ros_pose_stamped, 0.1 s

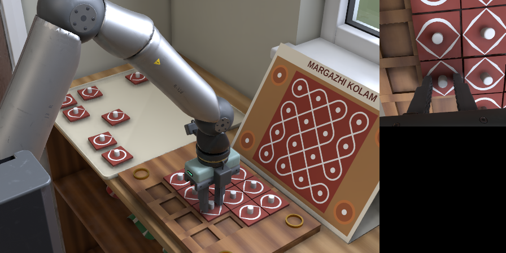R 33 -454 43, 0 0 -100, -1 -100 0, 31. Camera -678 102 851, 68 -48 -56, -58 -82 0
pose: {position: {x: 0.0326, y: -0.4537, z: 0.0433}, orientation: {x: -1.000, y: 0.003, z: -0.002, w: 0.002}}
gripper: {position: 0.0306}

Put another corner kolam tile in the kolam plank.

pose: {position: {x: 0.0348, y: -0.4540, z: 0.0523}, orientation: {x: -1.000, y: 0.004, z: -0.002, w: 0.001}}
